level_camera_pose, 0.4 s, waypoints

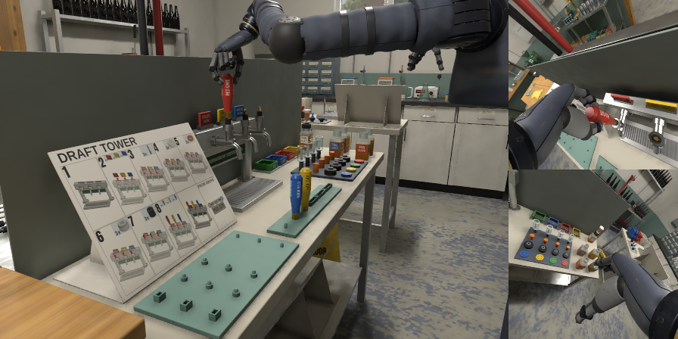R 632 7 1471, 0 100 0, -65 0 76, 96, tips 15 -12 123, 21 106 124, 4 106 125, -13 107 122, -28 104 102. L -74 38 1121, -1 100 0, 95 1 32, 26, tips 15 -28 124, 24 -69 125, 7 -69 126, -10 -40 65, -21 -39 58. Base. Camera 1233, 0 26 97, 100 0 0
R658502618500600500435500576096t500500500i500500500m500500500r500500500l500500500 L481509530499600500595501532026t500500500i500500500m500500500r500500500l500500500 B500500500

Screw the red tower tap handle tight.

L481509530499600501599501488009t503468486i498517494m499517493r500500496l501500496
